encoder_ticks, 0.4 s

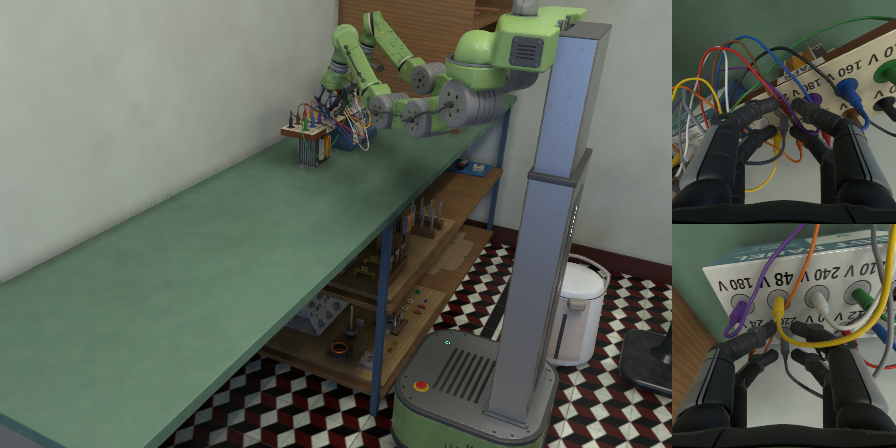R joints 23 54 30 38 136 133 25, 697 -436 178, 30 -3 -95, 8 100 -1, 14, tips 18 -15 147, 18 15 147, -18 16 147, -18 -15 146. L joints -33 63 6 58 124 140 38, 642 -159 175, 26 -14 -95, 49 87 1, 13, tips 18 15 147, 18 -14 146, -18 -16 146, -18 15 147. Torso joints 584. Base. Camera -290 1592 742, 41 -80 -44, -88 -47 3
2310,2658,2395,2481,3596,3561,2327,14,18,-15,147,18,15,147,-18,16,147,-18,-15,146,1672,2763,2113,2708,3460,3644,2485,13,18,15,147,18,-14,146,-18,-16,146,-18,15,147,584,0,0,2048

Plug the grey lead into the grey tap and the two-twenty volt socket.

2311,2686,2390,2458,3593,3578,2321,13,18,-12,147,18,12,146,-18,13,147,-18,-14,146,1674,2788,2115,2683,3454,3659,2474,13,18,12,146,18,-12,147,-18,-14,146,-18,13,146,584,0,0,2048
